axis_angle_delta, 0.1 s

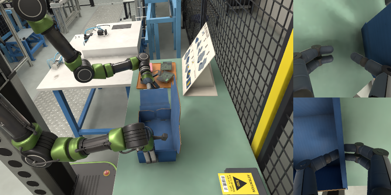R 534 -159 46, 21 0 -98, 0 -100 0, 4, tips 0 -11 129, 12 10 129, -12 10 130. L 558 215 46, 38 -58 -73, -27 -82 51, 34, tips 0 26 129, 12 -25 130, -12 -25 131. Base. Camera 577 -667 788, -7 77 -64, 100 0 -10

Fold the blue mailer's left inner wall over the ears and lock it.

right position: 0.0 0.1 0.0; rotation: 0.85 -0.52 -0.07 0.2; gripper: 0.0; thumb: 0.0 1.5 -0.9; index: 0.0 -1.5 -1.1; middle: 0.0 -1.6 -1.0
left position: 0.0 -4.3 2.4; rotation: -0.23 -0.90 0.37 0.2; gripper: 1.8; thumb: 0.0 -1.2 -0.6; index: 0.0 0.8 -0.3; middle: 0.0 0.9 -0.3
base: 0.0 0.0 0.0
